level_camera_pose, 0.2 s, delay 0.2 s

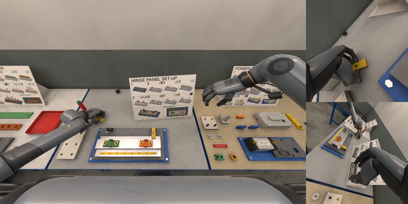R 285 384 293, -1 100 0, -98 0 18, 38, tips 17 20 123, 26 74 125, 6 74 124, -15 73 121. L -385 666 359, 0 100 0, -27 0 -96, 9, tips 17 -28 107, 25 -63 108, 6 -44 72, -13 -41 64. Base. Head 0 52. Camera 665, 0 79 61, 100 0 0
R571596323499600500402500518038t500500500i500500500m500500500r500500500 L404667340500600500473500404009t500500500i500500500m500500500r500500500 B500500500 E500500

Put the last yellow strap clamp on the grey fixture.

R571596323499600500402500518037i500501500 L407657337499600500463500407000t501489497i499510496m500500495r500500496
